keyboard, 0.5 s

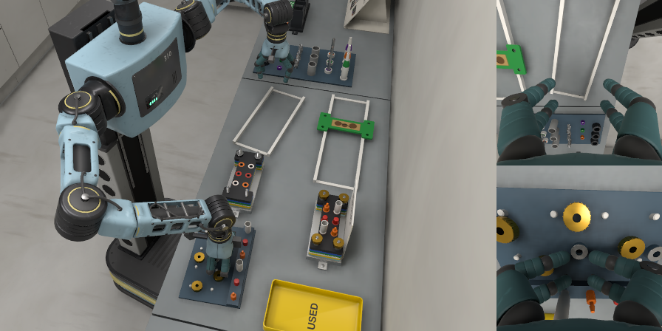R -64 1106 627, 0 100 0, 15 0 99, 21, tips 19 -18 109, 19 19 109, -19 19 109, -19 -18 109. L 90 944 1227, 0 100 0, -97 0 22, 67, tips 19 41 131, 19 -41 131, -19 -41 131, -19 41 131. Base. Camera 1115, 0 75 66, 100 -1 0

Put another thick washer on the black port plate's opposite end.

R> f1 x10 thumb 0 5 0 index 0 -5 0 middle 0 -5 0 ring 0 5 0
